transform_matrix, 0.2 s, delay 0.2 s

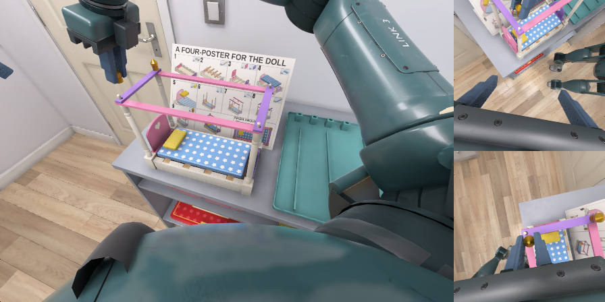R 528 7 318, 25 25 -94, 71 -70 0, 17. L 487 179 353, -3 -44 -90, -100 7 0, 110. Base. Head -27 49. Camera 99 -34 495, 58 -29 -76, -45 -89 0
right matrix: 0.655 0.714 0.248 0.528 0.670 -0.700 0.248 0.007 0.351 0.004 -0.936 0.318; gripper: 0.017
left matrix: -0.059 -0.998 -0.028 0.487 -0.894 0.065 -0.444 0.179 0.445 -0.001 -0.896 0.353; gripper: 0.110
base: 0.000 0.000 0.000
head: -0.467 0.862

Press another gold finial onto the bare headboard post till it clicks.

right matrix: 0.653 0.714 0.254 0.531 0.668 -0.700 0.251 0.018 0.357 0.005 -0.934 0.302; gripper: 0.000
left matrix: -0.059 -0.998 -0.028 0.487 -0.894 0.065 -0.444 0.179 0.445 -0.001 -0.895 0.353
head: -0.464 0.862
